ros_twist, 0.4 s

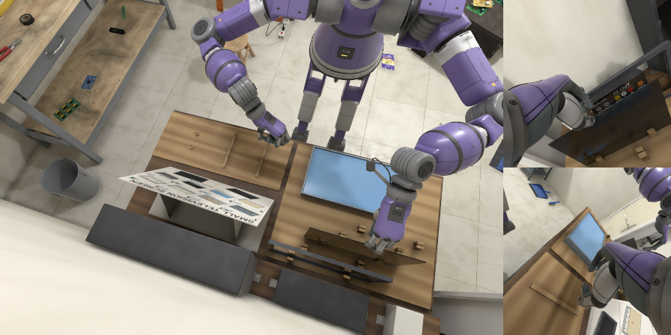R 402 -157 966, 31 1 -95, 2 100 1, 17, tips 17 25 107, 17 69 108, 6 43 74, -10 40 66. L 646 187 1071, 28 0 -96, -96 0 -28, 14, tips 15 -32 124, 23 -61 125, 6 -62 126, -10 -40 66. Camera 836 -28 1853, -34 -18 -92, -31 95 -7

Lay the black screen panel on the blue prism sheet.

right_twist: {linear: {x: 0.000, y: 0.000, z: 0.000}, angular: {x: 0.00, y: 0.00, z: 0.00}}
right_gripper: {position: 0.017}
right_thumb: {thumb_x: 0.000, thumb_y: 0.000, thumb_z: 0.000}
right_index: {index_x: 0.000, index_y: 0.000, index_z: 0.000}
right_middle: {middle_x: 0.000, middle_y: 0.000, middle_z: 0.000}
right_ring: {ring_x: 0.000, ring_y: 0.000, ring_z: 0.000}
left_twist: {linear: {x: 0.027, y: -0.006, z: -0.049}, angular: {x: 0.00, y: 0.38, z: 0.00}}
left_gripper: {position: 0.014}
left_thumb: {thumb_x: 0.000, thumb_y: 0.000, thumb_z: 0.000}
left_index: {index_x: 0.000, index_y: 0.000, index_z: 0.000}
left_middle: {middle_x: 0.000, middle_y: 0.000, middle_z: 0.000}
left_ring: {ring_x: 0.000, ring_y: 0.000, ring_z: 0.000}
